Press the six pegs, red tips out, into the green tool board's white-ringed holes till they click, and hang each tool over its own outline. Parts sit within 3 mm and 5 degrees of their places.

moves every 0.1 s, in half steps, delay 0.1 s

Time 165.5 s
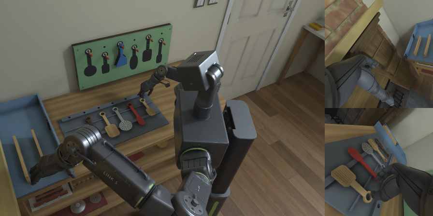C545 R510793558493599510415499448029t512519605i520560605m505560605r491534555l482533550e595742531 L446680353500600500600500501080t513510603i518411604m503410605r489410602l476412586e531658316

R513532488
R508518494
hold
hold
R502500499
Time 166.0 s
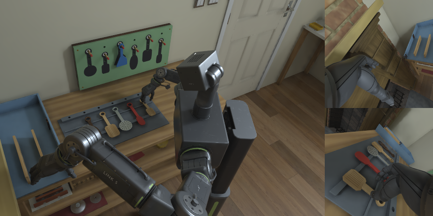C545 R512798556499600500415499448029t512519605i520560605m505560605r491534555l482533550e593745531 L446680353500600500600500501080t513510603i518411604m503410605r489410602l476412586e531658316

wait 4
R500514500502502499500
R498528501
R498542501
R498546501
R500546500
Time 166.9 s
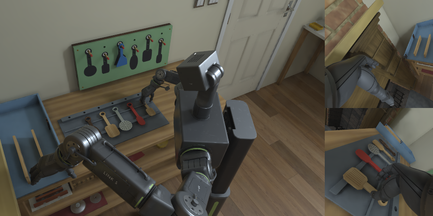C545 R512802556500600500414500449029t512519605i520560605m505560605r491534555l482533550e591746531 L446680353500600500600500501080t513510603i518411604m503410605r489410602l476412586e531658316

R502540499t500504500i500498500m500497500
R502528499t500506500i500496500m500495500
Rm500495500
R502506499500500500500t500505500i500496500m500495500
Rt500504500i500496500m500495500
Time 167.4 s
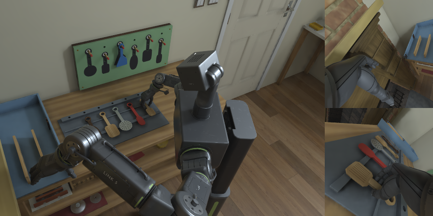C545 R512810556500600500414500449020t512523605i520557605m505556605r491534555l482533550e589749530 L446680353500600500600500501080t513510603i518411604m503410605r489410602l476412586e531658316

Rt500505500i500496500m500495500
R502498499t500500499i500496500m500499499
Rt500504499i500499500m500498499
Rt501509497i500498499m500496498r500500499l500500499
R502488499t501514496i499497499m500494498r500500497l501500498
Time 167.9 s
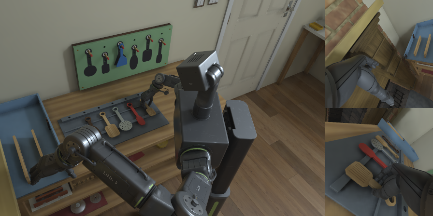C545 R512810556500600500414500449015t512525605i520553605m505553605r491534555l482533550e589749530 L446680353500600500600500501080t513510603i518411604m503410605r489410602l476412586e531658316

R500466500i499495498m500493497
R494446502505500504500l501500498
R483432507513500508500r500500498l500500498
R465430516527500517500r500500498
R442434525543500526500r500500498l500500498
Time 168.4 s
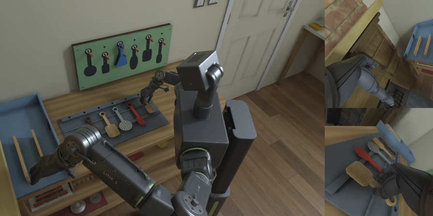C545 R510802557498600504414500449014t513527604i520553605m506553605r492534552l482533547e591747531 L446680353500600500600500501080t513510603i518411604m503410605r489410602l476412586e531658316

R421438535557500535500
R410440540566500541500r500500498l501501498
R403440543570500543500
R401442544573500543500
R400442545574500545500r500501498l500500498
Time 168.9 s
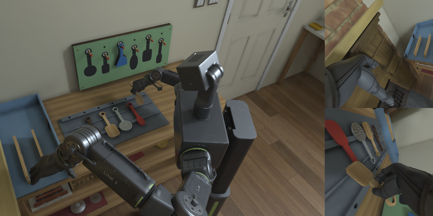C545 R492789566475586544414500449014t513527604i520553605m506553605r492534549l482534545e590749530 L446680353500600500600500501080t513510603i518411604m503410605r489410602l476412586e531658316

R400444545574500545500
R398444547574500545500
R398446547574498545500
R399448548574498545500
R402450549572500545500
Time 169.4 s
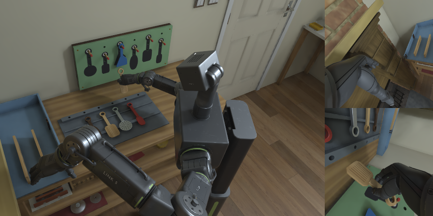C545 R470777577454542578414500449014t513527604i520553605m506553605r492534548l482534543e580758527 L446680353500600500600500501080t513510603i518411604m503410605r489410602l476412586e531658316

R414458545561500537500r500501499l500501500
R433470541546500526500
R456482532529500516500
R476490522
R488494511
